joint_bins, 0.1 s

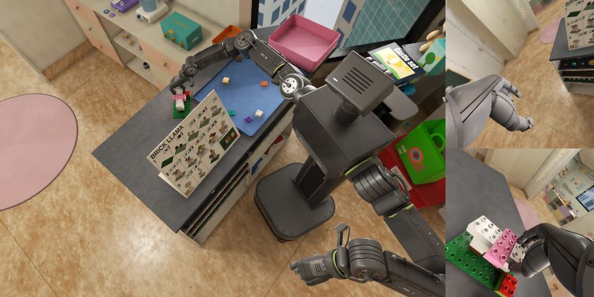R joints 46 89 -76 67 104 -25 -3, 422 -681 79, 1 0 -100, 92 -40 1, 26, tips 12 18 104, 20 57 105, 5 57 105, -9 36 47, -18 35 43. L joints 134 90 -102 134 94 -81 31, 381 300 361, 0 0 -100, -97 26 0, 30, tips 13 -10 104, 12 -69 105, 5 -37 63, -8 -34 55, -17 -32 50. Torso joints 720. Base. Camera 555 240 1157, -16 -42 -89, -89 45 -6

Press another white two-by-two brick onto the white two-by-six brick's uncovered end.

127 127 128 127 129 129 127 36 128 128 128 128 128 128 128 128 128 128 128 128 128 128 128 128 128 128 128 128 128 128 96 128 128 128 128 128 128 128 128 128 128 128 128 128 128 128 128 128 128 128
